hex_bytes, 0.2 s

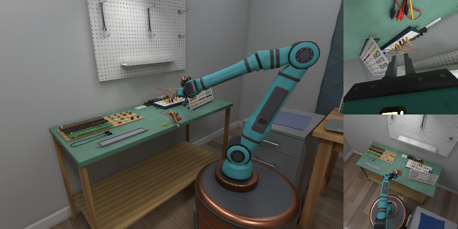R 61 352 1334, -26 45 86, -96 -17 -20, 19. Base. Camera 1252, -1 34 94, 100 2 0

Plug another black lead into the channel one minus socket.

8D882E87F92B818978D45800800800
